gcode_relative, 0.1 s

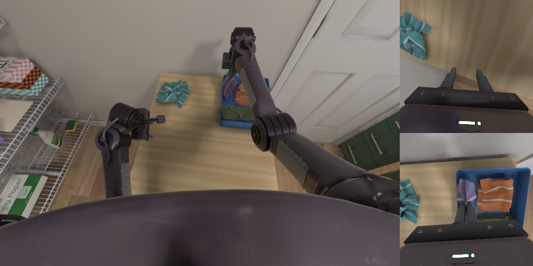R 724 -180 904, 23 -3 -97, -10 -99 1, 4. L 468 192 857, 34 -4 -94, -94 4 -34, 48. Base. Camera 122 -3 1434, 49 -2 -87, -4 -100 0

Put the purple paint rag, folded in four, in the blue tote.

T1 G91 G1 X0.7 Y0.1 Z-2.0 A0.0 B0.0 C0.0 S2.3
